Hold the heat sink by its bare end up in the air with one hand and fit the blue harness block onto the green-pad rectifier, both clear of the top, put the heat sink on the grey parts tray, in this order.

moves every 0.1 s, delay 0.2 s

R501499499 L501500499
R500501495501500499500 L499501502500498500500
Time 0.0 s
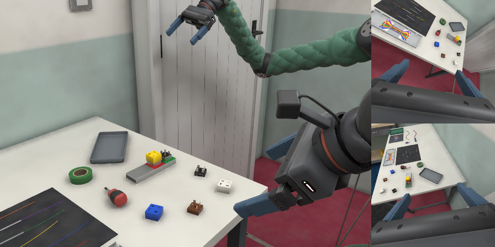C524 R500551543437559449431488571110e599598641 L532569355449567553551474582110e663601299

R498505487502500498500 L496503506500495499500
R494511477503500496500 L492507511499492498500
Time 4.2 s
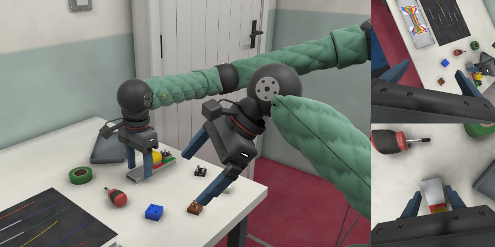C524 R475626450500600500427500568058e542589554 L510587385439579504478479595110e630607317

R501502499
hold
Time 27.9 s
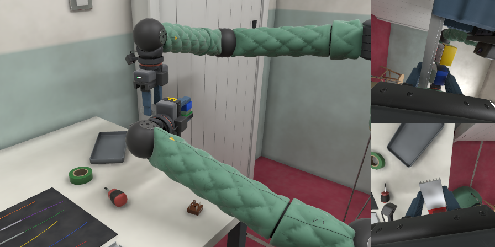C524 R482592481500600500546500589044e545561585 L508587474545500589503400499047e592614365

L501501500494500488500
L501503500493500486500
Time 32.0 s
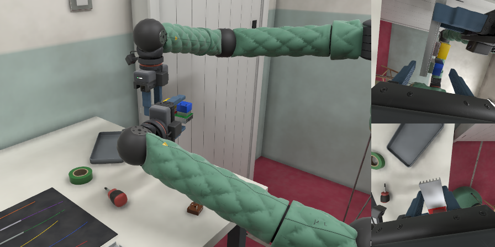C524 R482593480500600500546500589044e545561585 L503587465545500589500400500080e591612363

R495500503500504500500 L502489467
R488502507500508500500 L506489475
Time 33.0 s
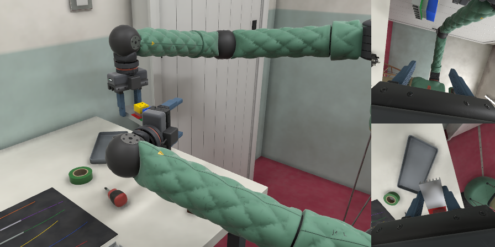C524 R462599492500600500578500563044e545563584 L502582447545500589501400500080e594608354

R476509514500517501500
R480511511500516501500
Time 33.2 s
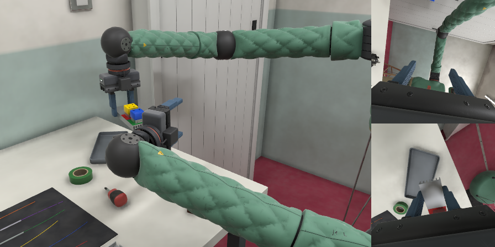C524 R456601496501600500586499552044e544563583 L502582447545500589501400500080e594608354

R485513509500514500500
R491515506500513500500
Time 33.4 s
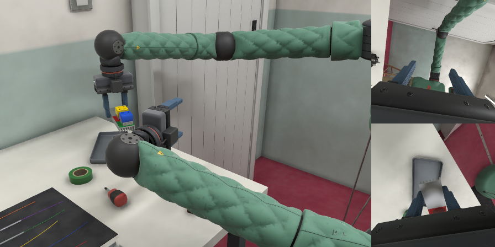C524 R450603499500600500592500540044e544564581 L502582447545500589501400500080e594608354

R494517503500513501500
R497518501500512501500
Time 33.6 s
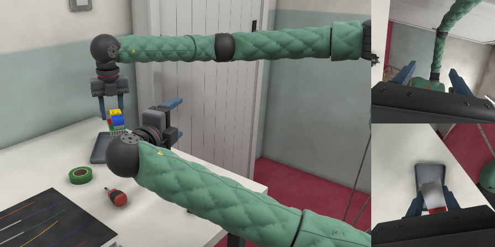C524 R447607501501600501595499530044e543565580 L502582447545500589501400500080e594608354

R500519500499511500500
R501516499499509500500
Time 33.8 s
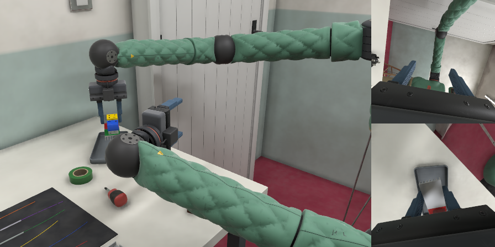C524 R446612502500600501598500518044e544568580 L502582447545500589501400500080e594608354

R501511499500507500500
R502506499500504500500
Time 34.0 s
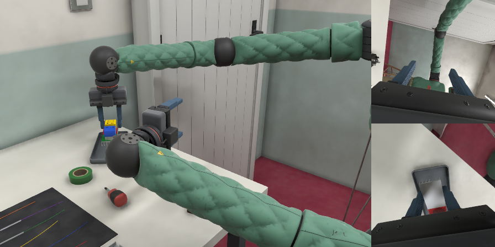C524 R446616502500600500599500513044e544569580 L502582447545500589501400500080e594608354

R502501499
R501498499
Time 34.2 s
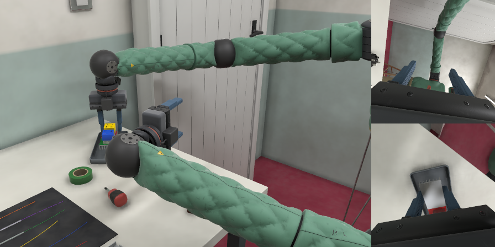C524 R446618502500600501600500508044e544570579 L502582447545500589501400500080e594608354

hold
hold
R501503498498500500500
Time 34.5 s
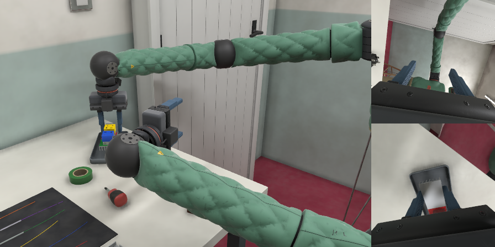C524 R446618502500600501600500508044e544571579 L502582447545500589501400500080e594608354

R501511497497500500500
R501516498497500500500
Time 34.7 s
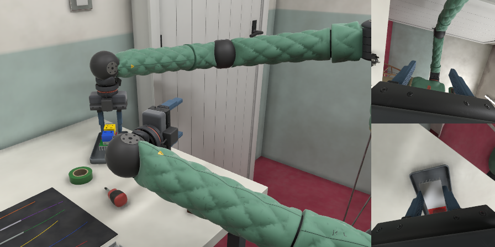C524 R446619501500600500600500508044e544571579 L502582447545500589501400500080e594608354

R500517498
R501513498498499500500
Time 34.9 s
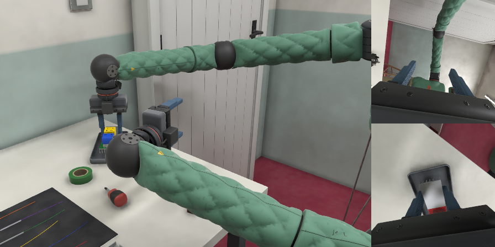C524 R446622501500600498600500508044e544572579 L502582447545500589501400500080e594608354

R502509498
R501503499
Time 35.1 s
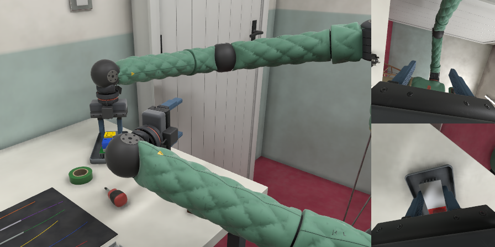C524 R445626501500600497600500508044e545574579 L502582447545500589500400500080e594608354

hold
hold
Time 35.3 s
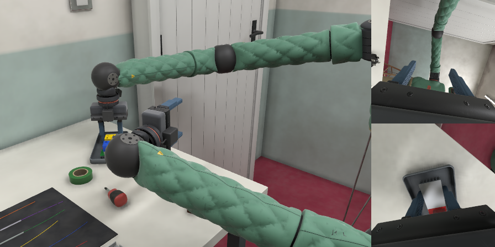C524 R445627501500600497600500509044e545575580 L502582447545500589501400500080e594608354

hold
R501499500
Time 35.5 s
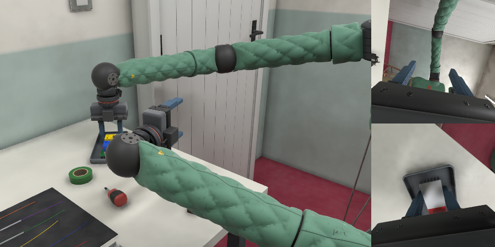C524 R445627501500600497600500509044e545575579 L503582447545500589501400500080e594608354

hold
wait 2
R501499499
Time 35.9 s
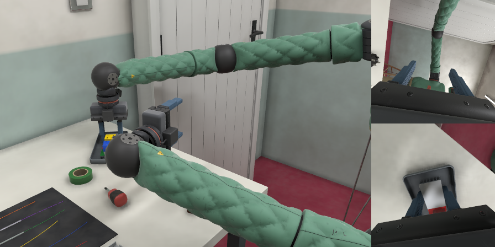C524 R445627501500600497600500509044e545575579 L502582447545500589501400500080e594608354

R501498499
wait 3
R502499500500500500514
hold
R501499499
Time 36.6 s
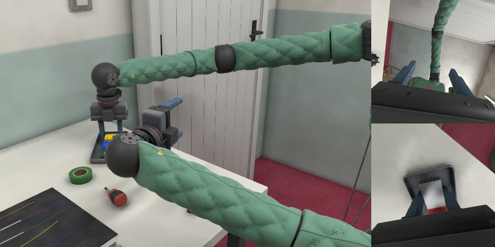C524 R445627501500600497600500509044e545575579 L502582447545500589501400500080e594608354

hold
R501498499
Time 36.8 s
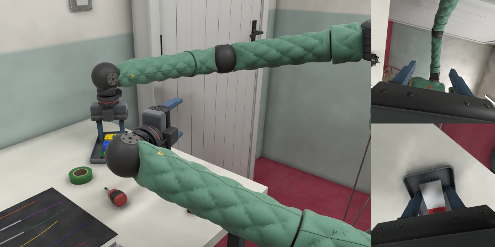C524 R445627501500600497600500508058e545575579 L502582447545500589501400500080e594608354

R501496499
R501491499
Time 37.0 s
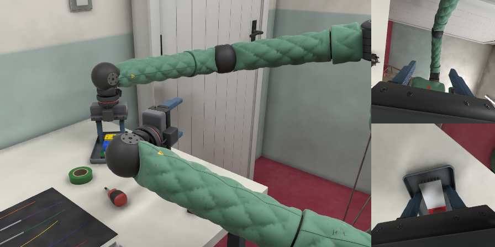C524 R445627501500600497600500509058e545575579 L502582447545500589501400500080e594608354

R501481499500500501500
R501470500
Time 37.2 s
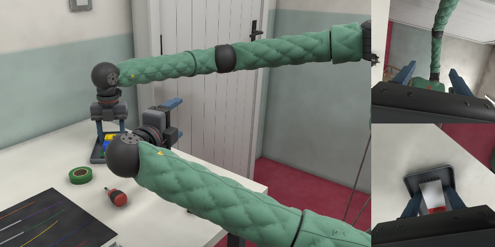C524 R445627501500600497600500509058e545575579 L502582447545500589501400500080e594608354

R502458500
R502451500
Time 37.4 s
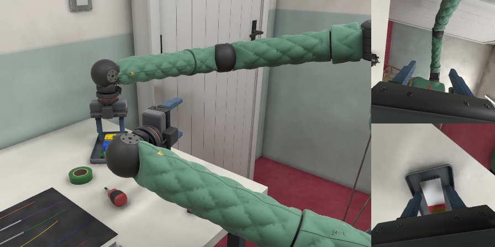C524 R445623501500600496600500508058e545574580 L502582447545500589500400500080e594608354

R501452500
R501460500
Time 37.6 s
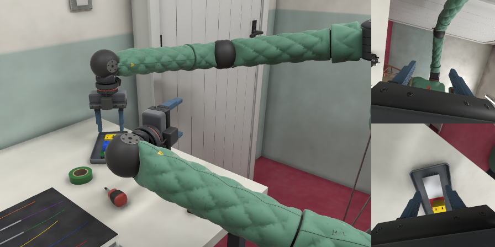C524 R445615501500600496600501509058e544570580 L502582447545500589501400500080e594608354

R501470500
R501481500
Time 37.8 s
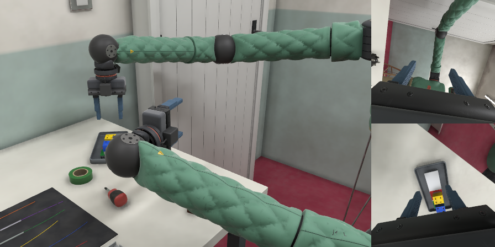C524 R445604501499600496600501509058e543565580 L503582447545500589501400500080e594608354

R501492500
hold
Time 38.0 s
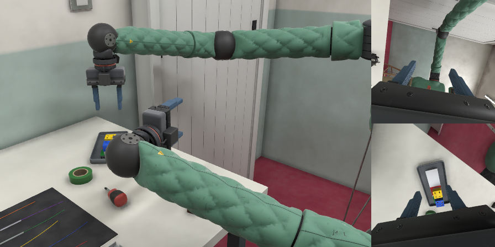C524 R445597501500600496600501509058e543562580 L502582447545500589501400500080e594608354

R502499499
hold
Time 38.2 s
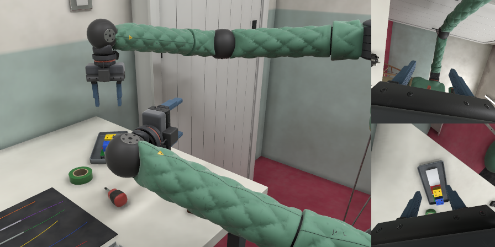C524 R445595501500600496600501508058e543561580 L502582447545500589501400500080e594608354

hold
hold
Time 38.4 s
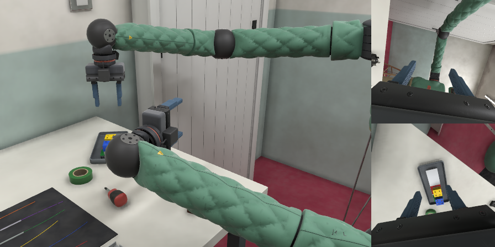C524 R445595501500600496600501509058e543561580 L502582447545500589501400500080e594608354

hold
hold
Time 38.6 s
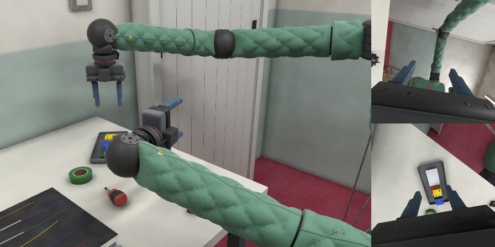C524 R445595501500600496600501509058e543561580 L502582447545500589501400500080e594608354

hold
hold
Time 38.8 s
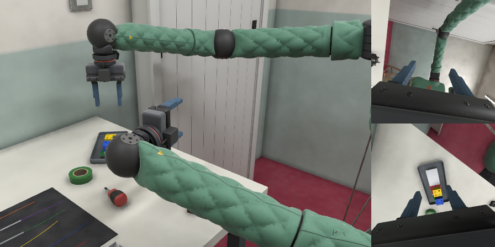C524 R445595501500600496600501509058e543561580 L502582447545500589501400500080e594608354

hold
hold
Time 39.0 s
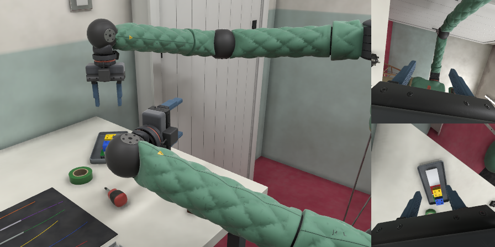C524 R445595501500600496600501509058e543561580 L502582447545500589501400500080e594608354

hold
hold
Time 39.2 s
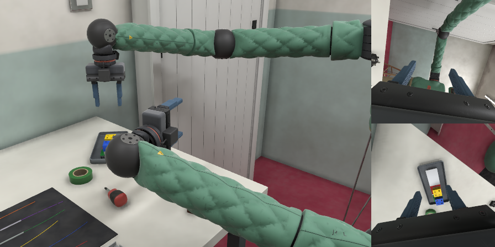C524 R445595501500600496600501509058e543561580 L502582447545500589501400500080e594608354

done
